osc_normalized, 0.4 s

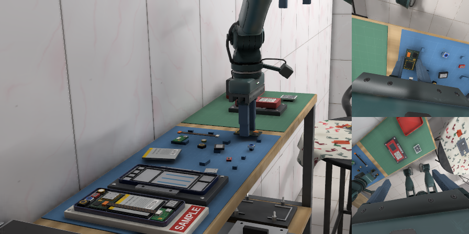R 416 30 282, 0 0 -100, 0 -100 0, 110. L 376 307 22, 0 0 -100, -27 96 0, 31. Camera -260 1240 382, 65 -71 -28, -75 -66 -4

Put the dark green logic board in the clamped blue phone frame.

[0.000, 0.000, 0.000, 0.000, 0.000, 0.000, -1.00, 0.006, 0.343, 0.124, 0.000, -0.002, -0.409, 0.48]
